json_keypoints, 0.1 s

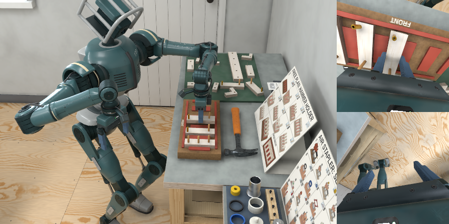R 344 -338 1042, 0 0 -100, 0 -100 0, 110. L 461 85 935, 2 1 -100, -50 87 0, 37. Base. Camera 1162 -1087 1899, -50 66 -56, 81 59 -3
{"right": {"points": [343.7, -338.3, 1162.3, 343.7, -273.2, 1042.3, 343.7, -403.2, 1042.3]}, "left": {"points": [459.6, 84.8, 1054.8, 447.3, 110.1, 934.7, 475.5, 60.8, 934.9]}, "base": [0.0, 0.0, 0.000]}

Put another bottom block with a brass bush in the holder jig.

{"right": {"points": [343.7, -338.4, 1162.1, 343.7, -273.4, 1042.1, 343.7, -403.4, 1042.1]}, "left": {"points": [459.2, 84.6, 1050.8, 448.7, 105.6, 930.7, 472.5, 64.3, 930.9]}}
